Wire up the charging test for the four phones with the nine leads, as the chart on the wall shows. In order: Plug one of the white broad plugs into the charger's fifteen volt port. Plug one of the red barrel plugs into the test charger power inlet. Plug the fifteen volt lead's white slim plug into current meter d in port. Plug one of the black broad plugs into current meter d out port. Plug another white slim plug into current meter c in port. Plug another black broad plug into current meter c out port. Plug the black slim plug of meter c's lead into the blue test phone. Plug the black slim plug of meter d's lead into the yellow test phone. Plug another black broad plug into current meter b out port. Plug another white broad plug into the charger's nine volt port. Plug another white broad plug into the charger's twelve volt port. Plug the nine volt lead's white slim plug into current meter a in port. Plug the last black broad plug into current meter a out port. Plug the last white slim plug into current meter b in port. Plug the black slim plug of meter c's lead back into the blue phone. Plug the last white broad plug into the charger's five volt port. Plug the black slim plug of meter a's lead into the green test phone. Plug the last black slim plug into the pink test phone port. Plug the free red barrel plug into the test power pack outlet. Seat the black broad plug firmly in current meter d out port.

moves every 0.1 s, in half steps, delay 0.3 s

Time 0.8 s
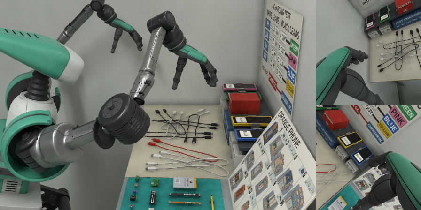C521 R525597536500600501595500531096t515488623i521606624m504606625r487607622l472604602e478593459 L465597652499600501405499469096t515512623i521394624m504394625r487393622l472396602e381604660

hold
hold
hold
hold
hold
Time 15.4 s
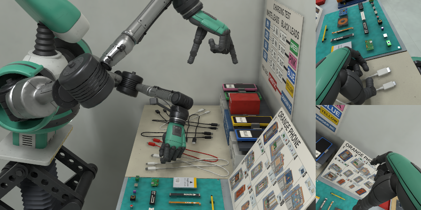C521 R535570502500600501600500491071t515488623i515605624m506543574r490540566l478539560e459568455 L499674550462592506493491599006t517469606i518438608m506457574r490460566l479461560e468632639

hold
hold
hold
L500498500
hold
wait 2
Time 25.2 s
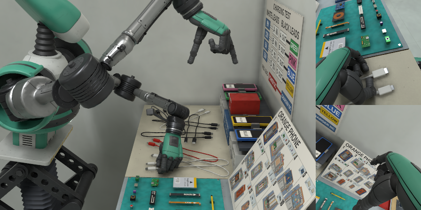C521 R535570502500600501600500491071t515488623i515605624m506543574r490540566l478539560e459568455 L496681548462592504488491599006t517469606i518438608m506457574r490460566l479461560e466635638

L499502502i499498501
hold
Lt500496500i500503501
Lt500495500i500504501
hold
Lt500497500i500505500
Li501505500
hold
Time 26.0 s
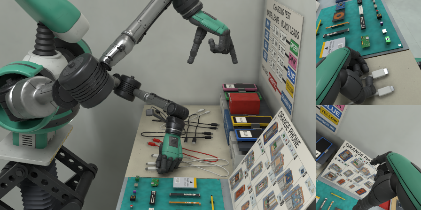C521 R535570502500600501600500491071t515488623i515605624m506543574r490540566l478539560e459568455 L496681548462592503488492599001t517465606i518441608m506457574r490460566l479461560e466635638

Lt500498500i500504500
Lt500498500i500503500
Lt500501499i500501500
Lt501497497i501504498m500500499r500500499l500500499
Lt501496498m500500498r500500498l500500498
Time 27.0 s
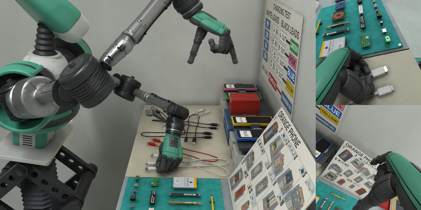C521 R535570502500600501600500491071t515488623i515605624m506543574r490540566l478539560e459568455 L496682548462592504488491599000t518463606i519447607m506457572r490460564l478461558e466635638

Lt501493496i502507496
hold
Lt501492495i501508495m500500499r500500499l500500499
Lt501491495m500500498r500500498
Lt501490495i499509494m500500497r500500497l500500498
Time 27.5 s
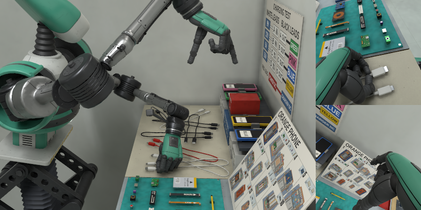C521 R535570502500600501600500491071t515488623i515605624m506543574r490540566l478539560e459568455 L496682548462592504488491599000t518463606i521447608m506457570r490459562l479460556e466635638

Li499510494m500500497l500500498
R500508503503500500500t500504501i500491502 L502490501500496500500t502489494i501510493m500500497r500499497l500499498
R503532515510498498500t500509502i500485502 L506460508500490500500t502488494i502511493l500499498e504480517
R505560528520498496500t500511501i500484497 L514436517500476500500t502489494i501510493m500499498
R506584536528498495500t500512500i500488493 L527442536500452503500t501490495i502510494m500499498r499499498l500499498
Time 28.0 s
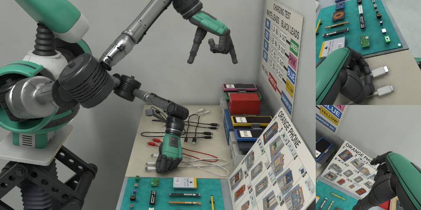C521 R535570502500600501600500491071t515488623i515605624m506543574r490540566l478539560e459568455 L496681548462592504488491599000t517463606i520448608m506457566r490459559l479460554e466635638

R506600542532496493500t500510496i500490485 L538460551499434504500t501489494i502511493
R507604548535496493500t500510491i501489486 L543478558497426503500t502487492i503513491m500499499
R508606549535496493500t500512483i501490490 L541490559497426503500t502486491i503514490r500499499
R508606546535494493500t500510486i501490496 L540496561497426503500t502485491i503515489r500499500
R508606546535494493500t501511490i501491499 L540496558497424503500t502484490
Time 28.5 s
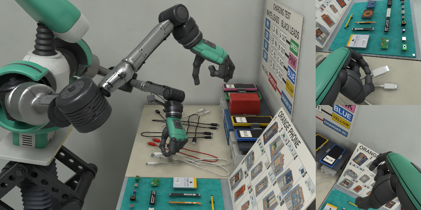C521 R537590512504597522600497494042t515505623i515582615m506543574r490540566l478539560e457580448 L502669556462592488451491586000t518462606i520448609m506456563r490458556l478458551e462629649

R508606546536494492500t501511497i501489500 L538496557497424500500t503483490i504516488m500500501r500500501l501500501
R508608549536494492500t502510499i501495500 L537498555497426500500t503483489
R508608549536494494500t501509500i501495500 L537500555496426502500t503482489i504517487
R509608547536494494500t501507500 L537498555496424502500t503482488i504518486
R509610547535494493500t500506500 L535498554497424500500e490502505
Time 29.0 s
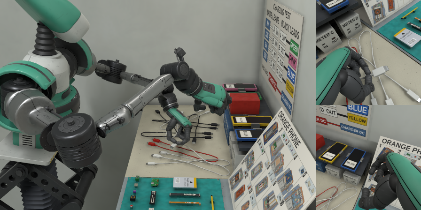C521 R539618526509585552600492497017t517522607i517566608m506543574r490540566l478539560e453598442 L514668571478591464407492535000t517462606i519447609m506455563r490457557l478458551e450624663

R509610547535494493500t500499498i501495498r500501499e497564521 L537500552497424500500t503481487i504519485e498510496
R511606549534494495500t500495500i500499500r500501500 L538500551497424500500e505520485
R510596543531494495500t500501500 L536498550498424499500t503480486i504520484m500500499r500500499l500500499e512528476
R507580535525494495500t500505498i500496498m500500499r500500499l501500499 L536500550498424499500e520532470
R507556522517498496500t500500499i500501500r500499500l501500500 L536500550498424499500
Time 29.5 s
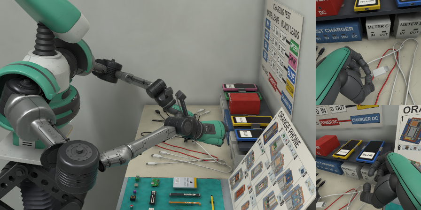C521 R542646540508564577599488500007t517530606i519561607m506543574r490540566l478539560e451616445 L525667585508589455406491467000t517462606i519447609m506455564r490457557l479458552e445624666

R508526506t500501500m500500501 L538500548500424500500
R503508500m500500501r500500501 L543504548500424500500
R501498498500500500500 L553516545500424497500
L560526541501428498500e550526427
L556532530500442500500e547514432
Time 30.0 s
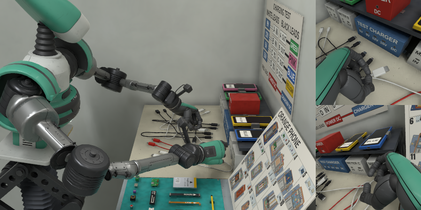C521 R543660547507551586599484501007t517530606i518562607m506543574r490540566l479539560e454622451 L537667599537587468449491415000t517462607i519448609m506455563r490457556l478458551e450632658

L543526518500460500500
L520516507503480500500
L504504501t503479486
Lt502483490i503516488m500500499r500499499
Lt502488493i503513491m500500498r500499498l500500499
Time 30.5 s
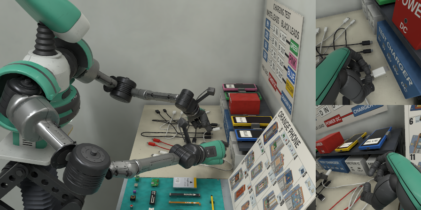C521 R543660547507551586599485501006t517531606i518562608m506543574r490540566l479539560e455621451 L551673609550586491497491400000t517462607i519448609m506455563r490457556l478458551e461638642

L501500498500500503500t502489494i502511492m500500499r500499499
L508500494499500507500
L511498491499500510500l500500501
L512496492499500510500
L512496495
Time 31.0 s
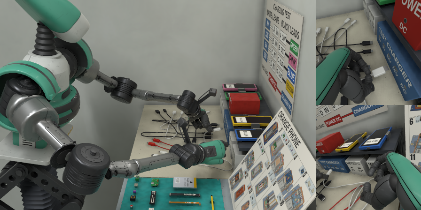C521 R543660547507551586599485501006t517531606i518562608m506543574r490540566l479539560e455621451 L551673609549587492498492400000t517462607i519447609m506455562r490456555l478458550e462638640

L510500498
L506500500
L506498500
L507498498
L506500500
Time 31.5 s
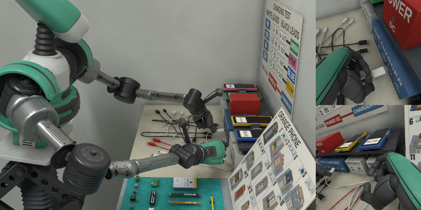C521 R543660547507551586599485501006t517531606i518562608m506543574r490540566l479539560e455621451 L554673607544589492499491400000t517462607i519447609m506455562r490456555l478458551e465637637

L507500501500502500500m500500501
L507498501t502487492i503513490
L507496501t502485491i503515489
L507496501t503483489i504517487
Lt504481487i505519485
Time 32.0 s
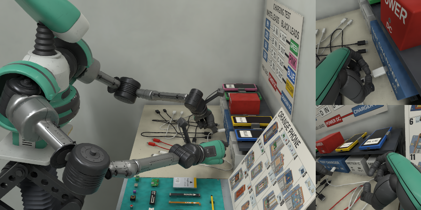C521 R543660547507551586599485501006t517531606i518562608m506543574r490540566l479539560e455621451 L555673607544589491498491400000t517462607i519447609m506455562r490456555l478458551e466637636

L506498500t504479485i505520483
Lt505479485
hold
L506498500500502500500i505521483
L510496501
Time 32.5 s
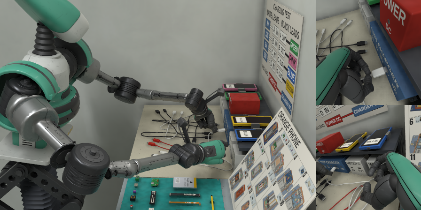C521 R543660547507551586599485501006t517531606i518562608m506543574r490540566l479539560e455621451 L555673607544590491498492400000t516461607i519447609m506455563r490456555l478458551e466637636

L513496500500504500500
L516494500
L518494500498504499500
L520496498498502499500
hold
L513498498
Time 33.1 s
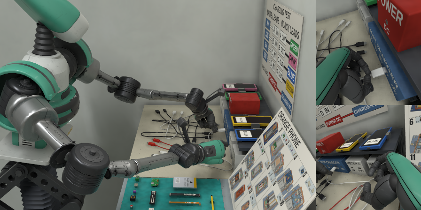C521 R543660547507551586599485501006t517531606i518562608m506543574r490540566l479539560e455621451 L556673608543590491496492400000t515461606i519447610m506455563r490456555l478458551e466636636

L510498498
R503502500 L500496500
L494498500
L494500500t505480487
Lt504484490i504517486m500500499l501500500
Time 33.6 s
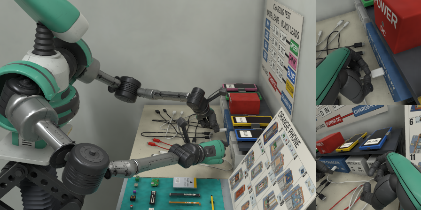C521 R543660547507551586599484501006t517531606i518562608m506543574r490540566l479539560e455621451 L557672608543590490495491400000t515461606i519447610m506455563r490456555l478458551e467636635

Lt503488493i503513490l500500499
Lt503489494
Ll501500500
Lt503494497i502506494m500501504r500501502l501500501
Lt502503500i500495497m500503506r500501505l501501504
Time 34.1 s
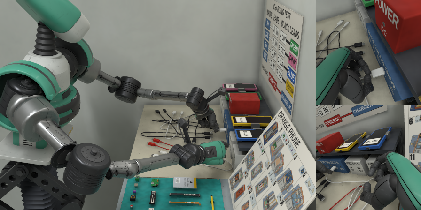C521 R543660547507551586599485501006t517531606i518562608m506543574r490540566l479539560e455621451 L557672607544589490495491401000t516461606i519447610m506455562r490456555l478458551e466636636

Lt501509501i498489498m500501508r500502507l501502506
Lt501510501i498488499m500500506r500502505
Lt500508501i499492501m500500506r500501503l500501503
Lt500502499i500498500m500500502r500500502l500500502
Lm500500503r500500502l500500502
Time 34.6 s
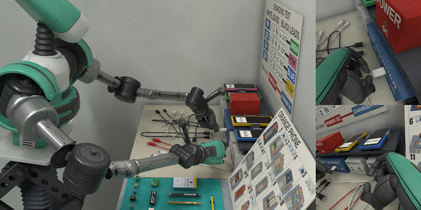C521 R543660547507551586599485501006t517531606i518562608m506543574r490540566l479539560e455621451 L557672608543589490495491401002t518466607i518440607m507457569r490458561l479460555e466636636

Lr500500502
Lr500500502l500500502
L494492500r500501501
L475470502r500501501l500501501
L455456504500506500500r500501501
L439462506500528500500e461490567
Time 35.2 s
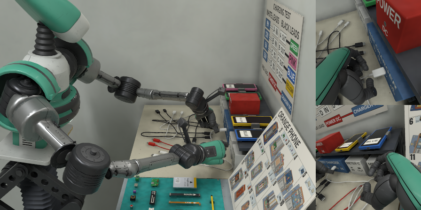C521 R543660547507551586599485501006t517531606i518562608m506543574r490540566l479539560e455621451 L557672608543589490495491401008t518470606i518436607m507457574r490459565l478460559e466636636

L436478504500548500500l501500500e444482587
L448490503502562501500
L463496500500570503500
L470498498500572503500
L471498497499572502500
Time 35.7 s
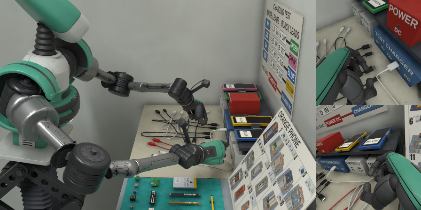C521 R543660547507551586599485501006t517531606i518562608m506543574r490540566l479539560e455621451 L543664608540589480471492405008t518470606i518436607m507457574r490460566l479461559e458634649

L471498497500572500500
L470496498500572500500
L471496497500574500500
L471496497500574500500
L474498496500572500500
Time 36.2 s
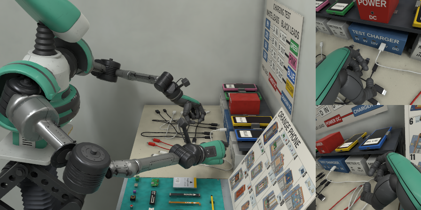C521 R543660547507551586599485501006t517531606i518562608m506543574r490540566l479539560e455621451 L534664606518591462419492442008t518470606i518436607m507457574r490460566l479461559e443624667

L474498496500572500500
L473496495500572500500
L474496494501572498500
L474498491501572498500
L471498491500572500500e520514488
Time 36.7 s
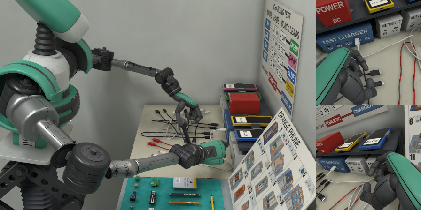C521 R543660547507551586599485501006t517531606i518562608m506543574r490540566l479539560e455621451 L525664605490591460401491505008t518470606i518436607m507457574r490460566l479461559e437613674

L471498491500570500500e527518484
L471498491500572500500e532524478
L468500488500572500500
L468498488501572498500
L468500488501572498500
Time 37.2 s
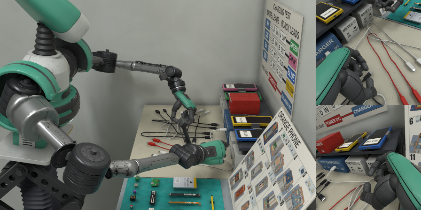C521 R543660547507551586599485501006t517531606i518562608m506543574r490540566l479539560e455621451 L517664603468591475424491564008t518470606i518436607m507457574r490460566l479461559e440615672

L468504488501572498500
L468516488501572498500
L467530490501570498500
L467544490501570498500
L469550490500564500500
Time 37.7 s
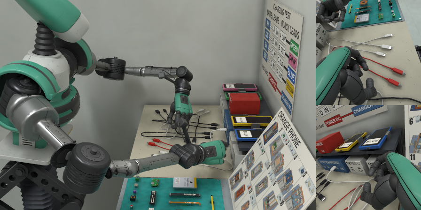C521 R543660547507551586599485501006t517531606i518562608m506543574r490540566l479539560e455621451 L508664601461592500480491598008t518470606i518436607m507457574r490460566l479461559e450622664

L475542492500552500500
L481528494500536500500
L490512497501518498500
L497504500
hold
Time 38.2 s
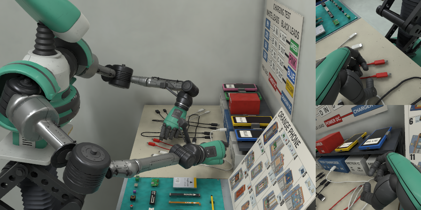C521 R543660547507551586599485501006t517531606i518562608m506543574r490540566l479539560e455621451 L501675600468592521535492593008t518470606i518436607m507457574r490460566l479461559e458628655

hold
L494510498490518505500
L488520495484532510500t500497499i500503499m500500499r500500499
L491522495488526508500t500499500i500502500m500500501r499500500
L496518499t500497499i500502499m499500500r500500499
L499512502t500500501i500500501m500500501r500500501
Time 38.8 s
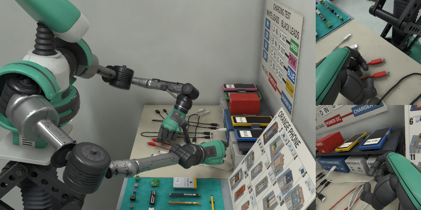C521 R543660547507551586599485501006t517531606i518562608m506543574r490540566l479539560e455621451 L500677600469593522544494589008t518470606i518436607m507457574r490460566l479461559e459629653

L499508502t500498500i500502500m500500499r500500499
L500506500t501496499i501504499m500500497r500500497l500500498
Lt500501501i500500501m500499500r500500501l500500501
Lt500502501r500500501l500500501
Li499498502m500500502l500500501
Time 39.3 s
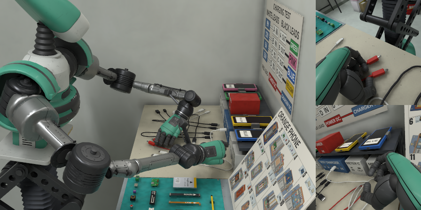C521 R543660547507551586599485501006t517531606i518562608m506543574r490540566l479539560e455621451 L499681599468593520554500584005t518468606i518438607m506457574r490460566l479461559e460631650

Li499498501
Li499498501
hold
Lt500495500i501504500
hold
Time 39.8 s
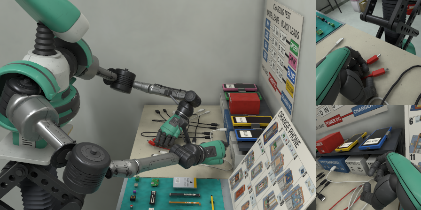C521 R543660547507551586599485501006t517531606i518562608m506543574r490540566l479539560e455621451 L499681599468593520554501584005t518468607i518438608m506457574r490460566l479461560e460631650

Li501505500
Li500505500
Li500505500
Lt500499500i501505500
Lt500498500i501505500
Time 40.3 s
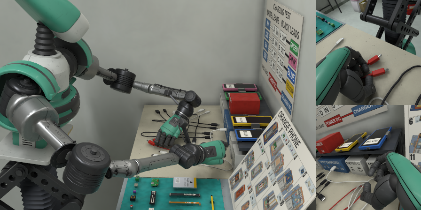C521 R543660547507551586599485501006t517531606i518562608m506543574r490540566l479539560e455621451 L499681599468593520554501584000t518464607i519441608m506457574r490460566l479461560e460631650

Lt500498500i500501500
Lt501494497i501507496m500500499r500500499l500500499
L499502502t502486491i503514490m500500497r500500497l501500497
Lt503481486i505520485
Lt502483489i504517488m500500497r500500497
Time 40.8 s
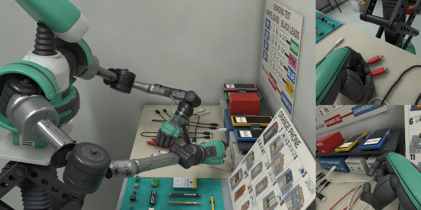C521 R543660547507551586599485501006t517531606i518562608m506543574r490540566l479539560e455621451 L499681599468593520554500584000t518463607i519446609m506457574r490460566l479461560e460631650

Lt502487492i503513492m500500497r500500497l501499497
Lt501491495i502509495m500500497
Lt501489494i502511494m500500497r500500497
Lt501491495i502509495m500500497r500499497l500500498
Lt501489494i502511493m500500497l500500498
